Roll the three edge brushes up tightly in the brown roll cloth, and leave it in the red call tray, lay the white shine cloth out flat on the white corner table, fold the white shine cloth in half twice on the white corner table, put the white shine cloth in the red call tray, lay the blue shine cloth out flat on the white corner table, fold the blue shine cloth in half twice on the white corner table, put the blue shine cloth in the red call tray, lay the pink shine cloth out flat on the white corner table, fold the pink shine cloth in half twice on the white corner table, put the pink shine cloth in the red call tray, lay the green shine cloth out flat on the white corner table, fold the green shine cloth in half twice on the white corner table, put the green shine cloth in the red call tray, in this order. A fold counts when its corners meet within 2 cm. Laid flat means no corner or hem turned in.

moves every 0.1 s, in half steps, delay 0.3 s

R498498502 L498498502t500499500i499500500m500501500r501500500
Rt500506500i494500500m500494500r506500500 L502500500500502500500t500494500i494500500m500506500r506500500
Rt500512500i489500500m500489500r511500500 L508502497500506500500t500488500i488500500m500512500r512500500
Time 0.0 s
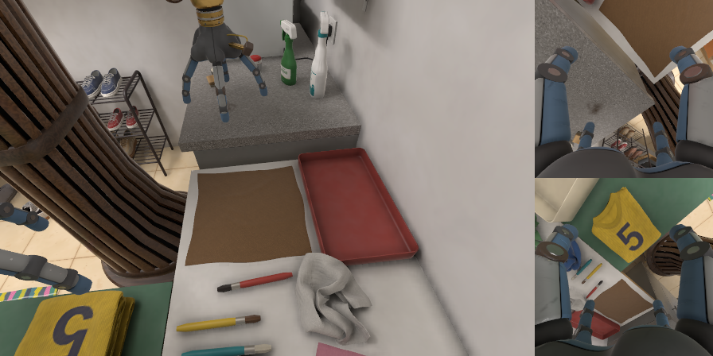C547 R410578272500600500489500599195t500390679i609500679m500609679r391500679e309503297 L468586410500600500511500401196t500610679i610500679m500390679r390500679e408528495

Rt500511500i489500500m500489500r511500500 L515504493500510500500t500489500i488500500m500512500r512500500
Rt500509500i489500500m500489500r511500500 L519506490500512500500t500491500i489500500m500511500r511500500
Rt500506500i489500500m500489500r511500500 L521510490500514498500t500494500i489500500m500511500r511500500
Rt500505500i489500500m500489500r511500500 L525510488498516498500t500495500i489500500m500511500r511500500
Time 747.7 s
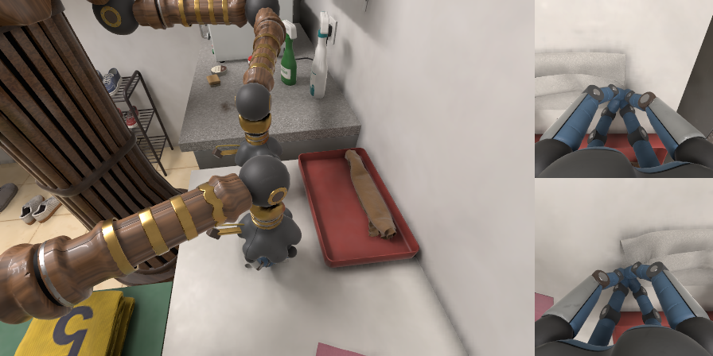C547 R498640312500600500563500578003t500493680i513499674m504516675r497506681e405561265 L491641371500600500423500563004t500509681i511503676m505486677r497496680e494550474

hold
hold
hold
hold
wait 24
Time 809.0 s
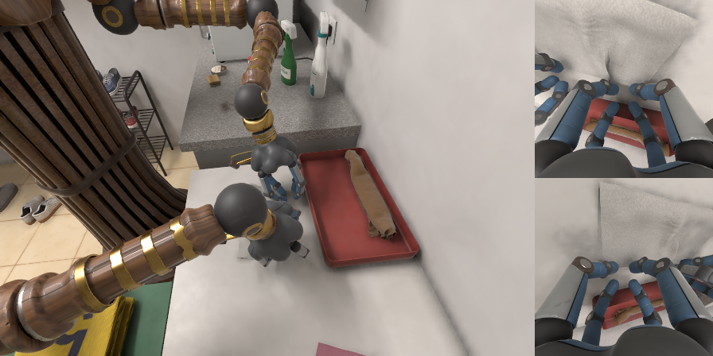C547 R507640324525591532557460571033t500473679i526500679m500526679r473500679e393579262 L511640362532591474429541558034t500527679i526500679m500473679r474500679e493554482

hold
Rt500499501
hold
hold
Rt500498501
hold
L500498504
Rt500497501
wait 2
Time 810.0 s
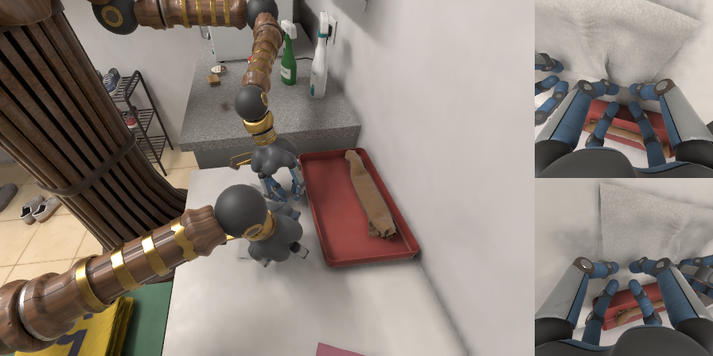C547 R507640324525592532558460571032t500474678i526500679m500526679r473500679e393579262 L511640362532591474429541558034t500527679i526500679m500473679r474500679e493555482

Rt500497502 L498500500
L498502500
R498500500 L498502504
L498500506
R500500498 L497500508
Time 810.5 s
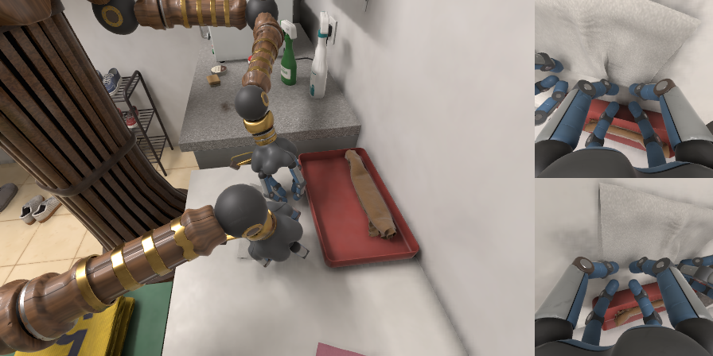C547 R507640324525592532557460571033t500474679i526500679m500526679r473500679e393579262 L511640362532591474429541558033t500526678i526500679m500473679r474500679e493555482

R500500496t500496501 L495500510
R498500496 L495500512t500502501
R498500496 L495498514
R498500494t500496502 L495498516
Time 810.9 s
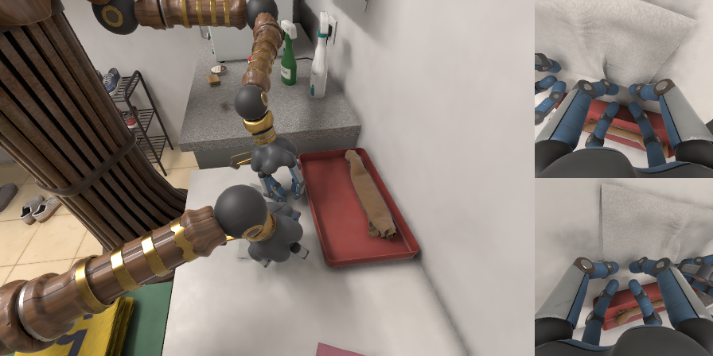C547 R507640324525591532557460571032t500474679i526500679m500526679r473500679e393579262 L511640363532591474429541558033t500525678i526500679m500473679r474500679e493555483

R498500494 L495500516t500503501e499498512
R498500496t500495502 L495500514e499498510
R498500496 L497500512t500503502e499502508
R498500496 L497500508t500503502e500498502
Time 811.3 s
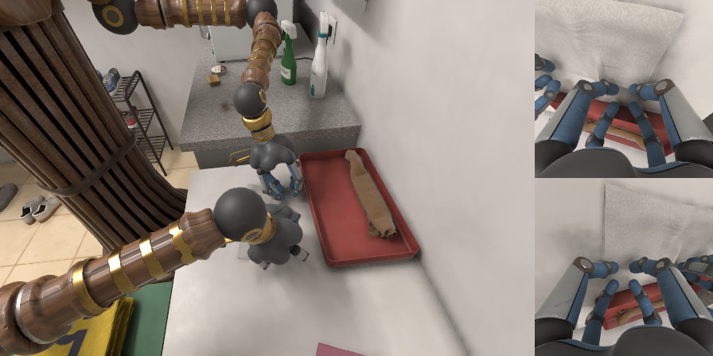C547 R507640322525591532558460571032t500474678i526500679m500526679r473500679e392579262 L510640366532591474429541558033t500525678i526500679m500473679r474500679e492555486

L496500506e500500502
Lt500505502
L498500504
hold
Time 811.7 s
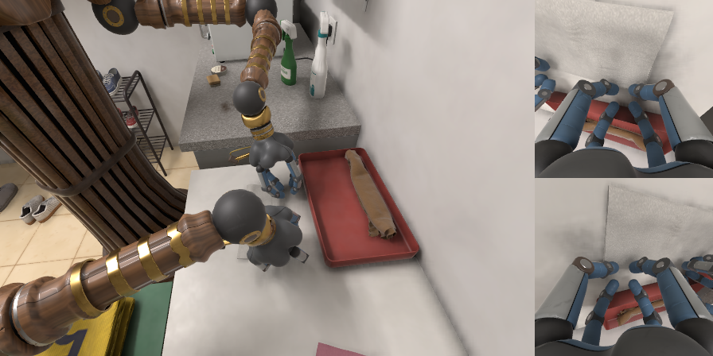C547 R507640322525591532558460571033t500474678i526500679m500526679r473500679e392579261 L510640368532591474429541558032t500525679i526500679m500473679r474500679e492554488

Lt500505502
Rt500495503 L498498502
R498494500 L498494502
R498486500t500494503 L498488502t500505502
R500482500 L498484502
R498482502t500498500 L498482500t500501500
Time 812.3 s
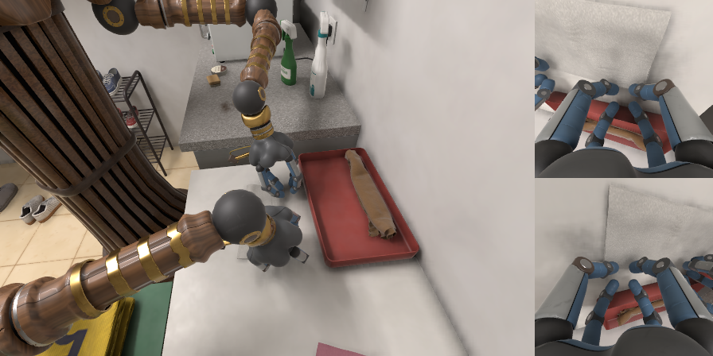C547 R507640322525591532558460571033t500474679i526500679m500526679r473500679e392579261 L510640368532591474429541558034t500527679i526500679m500473679r474500679e492554488

R496486504t500503498 L498484500t500497499
R494492504500500502500t500505498 L500486502500502500500
R493494509 L500488504500506500500t500497499
R491494513498502502500t500502499e508492501 L500488504502510498500
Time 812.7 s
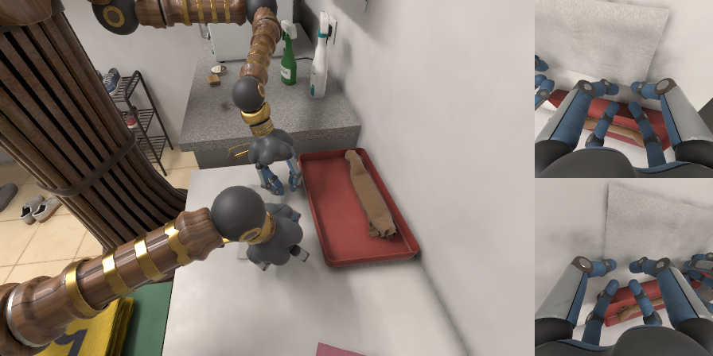C547 R507637321525591532558460571038t500469681i526500679m500526679r473500679e392577261 L509637368532591474429541558038t500530680i526500679m500473679r474500679e492552488

R487494515498502504500e510488501 L500488502502514498500
R483494517498502506500 L500488502502516500500
R481494520498502506500 L500490504502518500500
R482494522498502506500 L500490504502520498500e503484508
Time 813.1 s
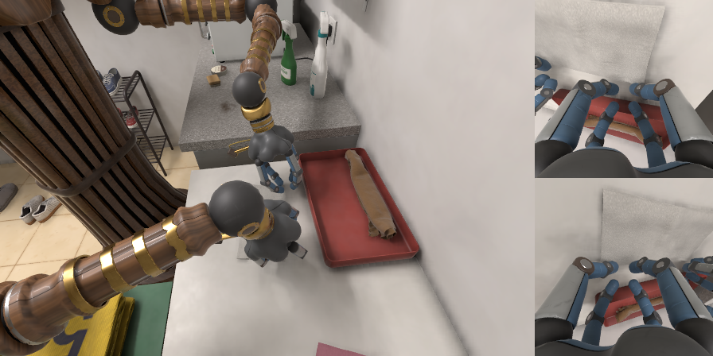C547 R505636323524592531559461571034t500473679i526500679m500526679r473500679e392576260 L510635368531591474433541562034t500527679i526500679m500473679r474500679e492550490

R478496524496502506500e514492505 L500490504504522498500
R476494526497502508500e512486505 L500488504504524498500
R476492528497502508500e515488507 L502486504504526498500
R474500528497502508500e517494507 L500494506504528498500
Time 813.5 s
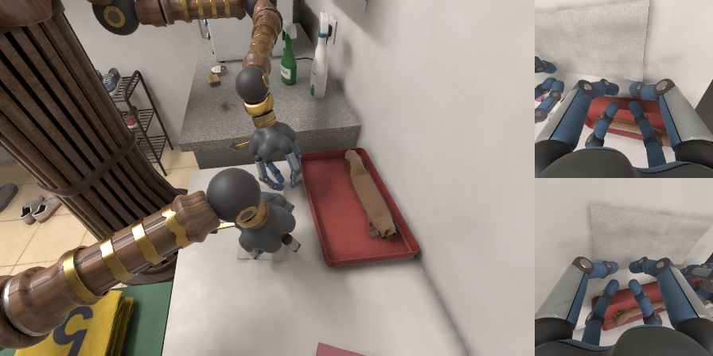C547 R501636327520593529562465570034t500473679i526500679m500526679r473500679e393574260 L510633369528592471443540572034t500527679i526500679m500473679r474500679e492546491

R476498528497502508500 L502492506504530498500
R474496528499504510500 L500490506504532498500
R474494528499504510500 L500490504504532498500
R474496528497502508500 L502490504506532496500
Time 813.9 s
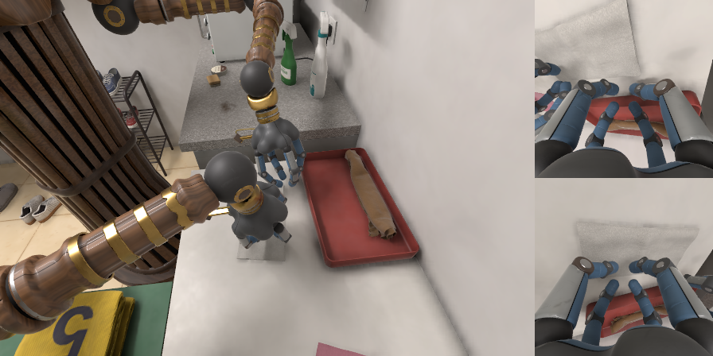C547 R496635333515595526565470570034t500473679i526500679m500526679r473500679e396572261 L510631369523592469460538584034t500527679i526500679m500473679r474500679e492542493

R474496528497502508500 L502490504506534496500
R476496526497502508500 L502492504506534498500
R478496526499502508500 L500492506504534498500e500494498
R478498524499502508500 L500492506504534498500
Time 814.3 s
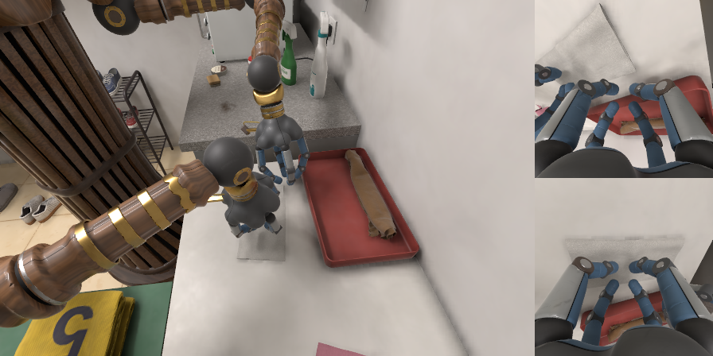C547 R490634339509597524569476569034t500473679i526500679m500526679r473500679e398571262 L511629370518593467484535592034t500527679i526500679m500473679r474500679e491540495

R478498522498502506500e515492507 L502492506506534498500
R482498522498502504500 L502492504506534496500
R483498517498502504500 L502492504506532496500
R485498515498502504500 L500494504506532498500
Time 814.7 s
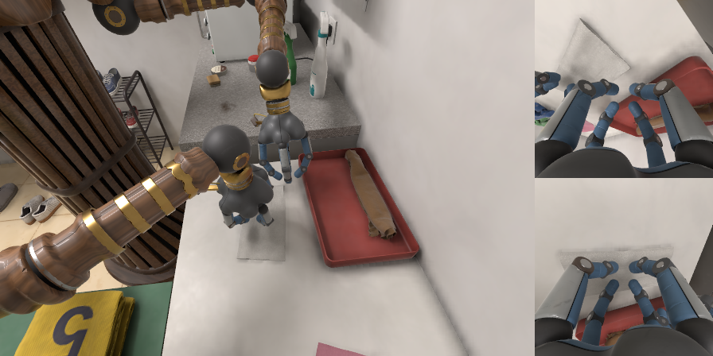C547 R485634344504597523571481568034t500473679i526500679m500526679r473500679e401569263 L511628371511594467509532594034t500527679i526500679m500473679r474500679e491539495

R489498513 L500494502504532498500e503502488
R491498509500500502500 L502494504504530498500
R493500507 L500494504506528498500
R494502506 L500494502504528498500
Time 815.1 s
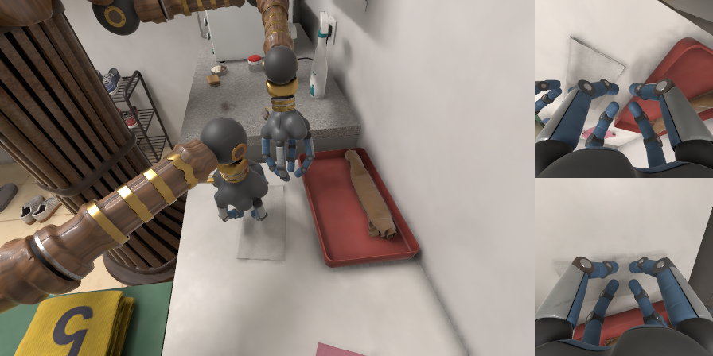C547 R482634347502598521573484567034t500473679i526500679m500526679r473500679e402568264 L512626372505595469534528590034t500527679i526500679m500473679r474500679e491539494

R496500504 L500494502504526498500
R496502504 L500494504504524498500
R496504504 L500494504504522498500e503498484
R496504504 L500496502504518498500
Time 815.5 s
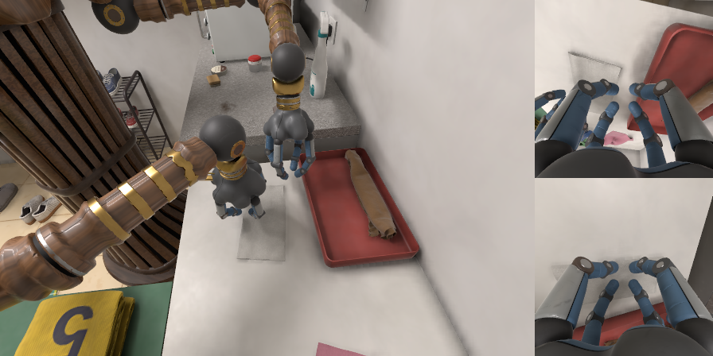C547 R481634349501598521573485567034t500473679i526500679m500526679r473500679e402569264 L512625372500596472554524581034t500527679i526500679m500473679r474500679e492539493

R496502502 L500496502502516498500
R496502502 L498494502502514498500
L498496502502512498500
R498500502 L500498502502508498500
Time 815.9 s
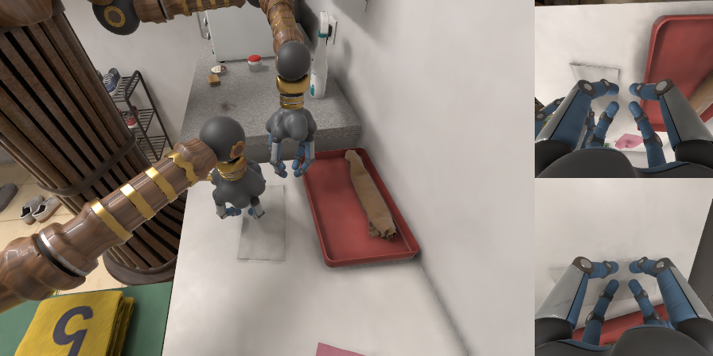C547 R480635349501598521573485567034t500473679i526500679m500526679r473500679e402570264 L512625373497597474566521572034t500527679i526500679m500473679r474500679e492538491

R498500502 L500498502500504500500
L498498500500502500500
hold
hold
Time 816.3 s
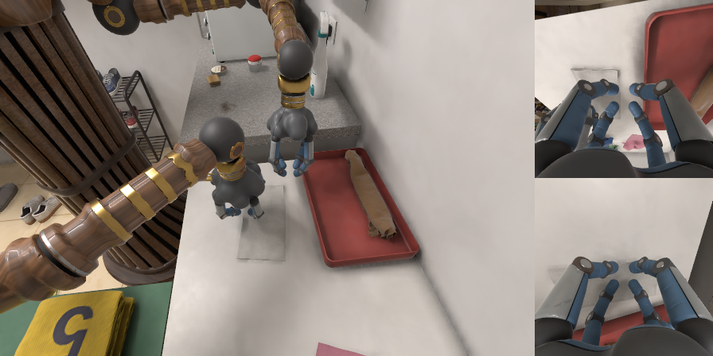C547 R480636349501598521573485567034t500473679i526500679m500526679r473500679e402570265 L513624373496597476572519567034t500527679i526500679m500473679r474500679e492539491

R498504500
R496508500
R496512500498498498500
R496516498498498496500
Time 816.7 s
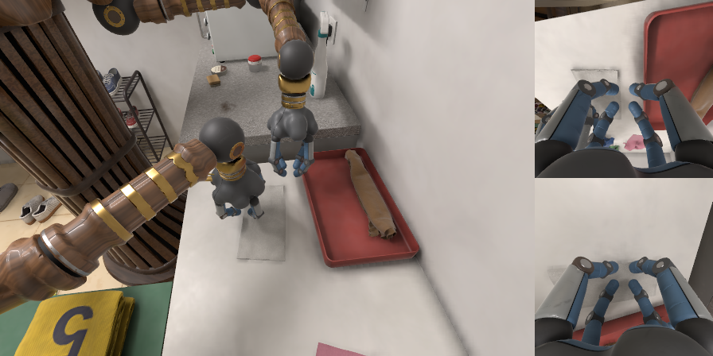C547 R480636349501598521573485567034t500473679i526500679m500526679r473500679e402570265 L513624373496597476572519566034t500527679i526500679m500473679r474500679e492539490

R496516498
R496512500500500498500
R498508500
R498506500
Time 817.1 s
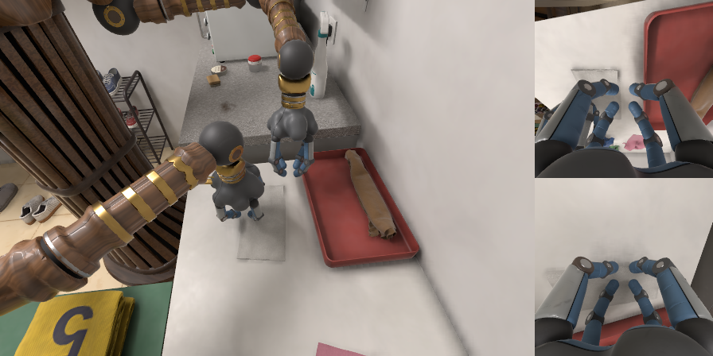C547 R480639349502598520572484568034t500473679i526500679m500526679r473500679e401572264 L513624373496597476572519566034t500527679i526500679m500473679r474500679e492539490

R498506500
R498504502
R498504502
R498504500t500502500i498500500m500499500r502500500
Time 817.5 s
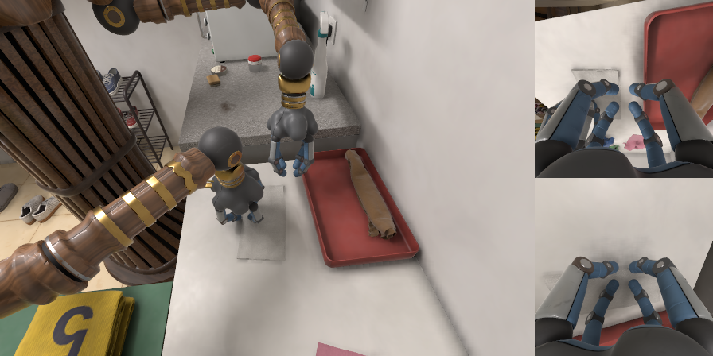C547 R480641349503598521572484568034t500473679i526500679m500526679r473500679e400573264 L513624373496597476572519566034t500527679i526500679m500473679r474500679e492539490

R500506500t500502499i496500498m500495498r505500498
R502508500t500506498i490500496m500489495r510500496
R502506500t500510496i483500492m500482491r516500492
R500504498t500508496i485500493m500485492r514500493
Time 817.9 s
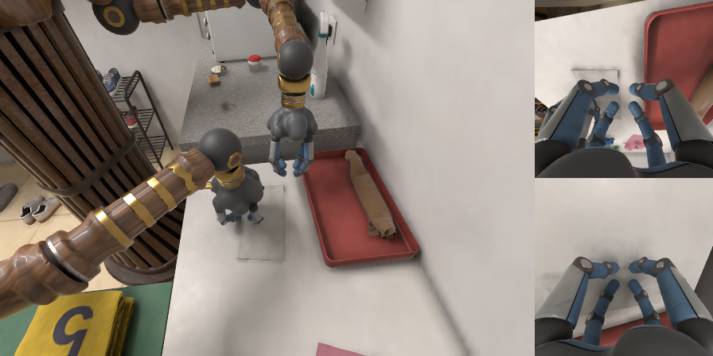C547 R480642349503598520572484568030t500476678i525500678m500525679r476500678e400574265 L513624373496597476572519566034t500527679i526500679m500473679r474500679e492539490

R500502498t500510494i484500490m500484490r516500490e500500500
R500498498t500508495i488500493m500488493r512500493e502496500
R502498498t500507497e504498502
R502500498t500507496i488501493m500488493r512501493e502502502
